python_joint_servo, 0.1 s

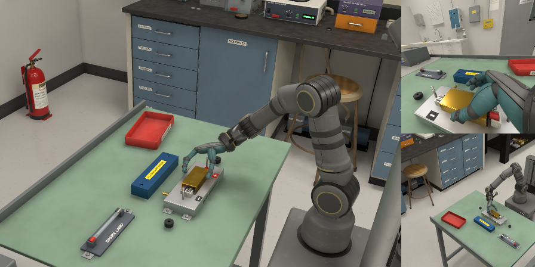R joints 9 15 -22 123 81 63 -67, 456 -11 68, 0 77 -64, 100 0 0, 62, tips 13 2 105, 18 77 106, 3 77 105. Torso joints 467. Base. Camera 43 1015 842, 32 -80 -50, -92 -40 5
arm.servo_j([0.152, 0.264, -0.385, 2.149, 1.421, 1.097, -1.173])
arm.gripper.move(0.062)
arm.move_thumb(0.013, 0.002, 0.105)
arm.move_index(0.018, 0.077, 0.106)
arm.move_middle(0.003, 0.077, 0.105)
torso.move(0.467)
base.move(0.000, 0.000, 0.000)

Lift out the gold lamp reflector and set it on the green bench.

arm.servo_j([0.118, 0.316, -0.423, 2.158, 1.472, 1.109, -1.237])
arm.gripper.move(0.056)
arm.move_thumb(0.013, 0.005, 0.105)
arm.move_index(0.018, 0.074, 0.106)
arm.move_middle(0.003, 0.072, 0.105)
